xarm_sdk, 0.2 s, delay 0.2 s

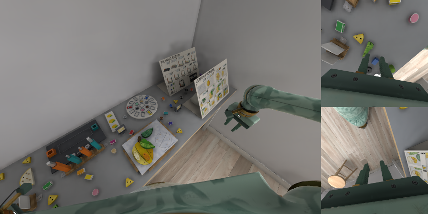R 337 -399 191, -1 -1 -100, 93 36 -1, 32. L 119 453 97, -1 0 -100, -54 -84 1, 29. Base. Head -8 50. Camera 118 -12 667, 63 -9 -77, -14 -99 0
right.set_servo_cartesian([336.8, -399.5, 190.7, -179.4, 0.3, 111.1])
right.set_gripper_position(245)
left.set_servo_cartesian([118.5, 453.0, 97.0, 179.6, 0.4, -32.8])
left.set_gripper_position(225)
base.move(0.0, 0.0, 0.0)
head.move(-8.1, 50.1)

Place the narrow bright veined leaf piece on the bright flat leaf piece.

right.set_servo_cartesian([333.4, -398.5, 192.4, -179.7, 0.4, 111.1])
left.set_servo_cartesian([115.2, 453.9, 97.0, 179.7, 0.3, -32.7])
base.move(-56.2, 34.2, -8.5)
